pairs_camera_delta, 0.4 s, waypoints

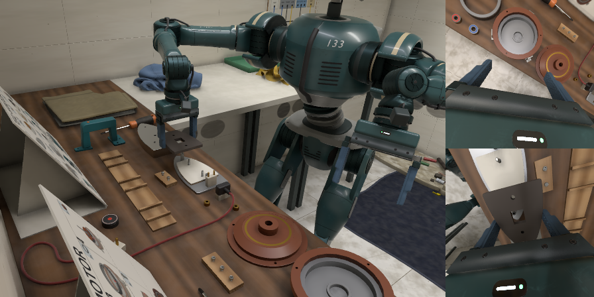R -128 -26 1028, -5 88 48, -82 24 -52, 86. L 279 75 692, -31 95 5, -83 -30 48, 110. Base. Camera 558, 4 -88 -48

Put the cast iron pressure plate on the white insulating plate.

R: position x=+103 y=+14 z=+7 rotation rx=+0.5 ry=-0.4 rz=-0.7 grip=-17 | L: position x=+0 y=+0 z=+0 | base forward=+0 left=+0 turn_left=+0.0
